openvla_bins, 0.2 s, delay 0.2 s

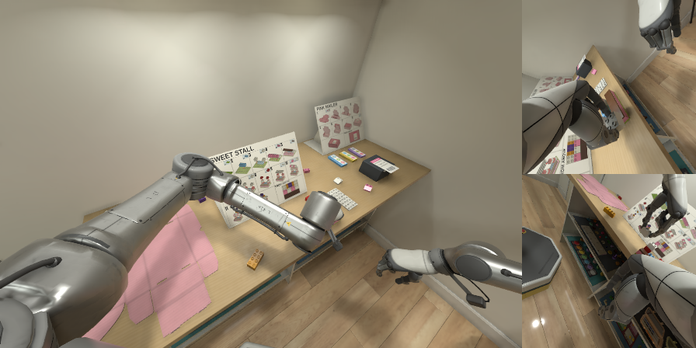R 421 338 583, 1 77 64, -89 -28 36, 22, tips 14 24 134, 17 77 136, 7 47 80, -11 43 71. L 212 181 631, -16 58 80, -85 33 -41, 14, tips 15 -29 134, 17 -70 135, 7 -49 68, -11 -47 60. Base. Head 9 40. Camera 643, 0 -77 -64

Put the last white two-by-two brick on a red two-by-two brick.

128 128 128 128 128 128 54 128 128 128 128 128 128 128 128 128 128 128 128 146 107 152 128 127 128 1 128 128 128 128 128 128 128 128 128 128 128 128 128 128 128 128 128
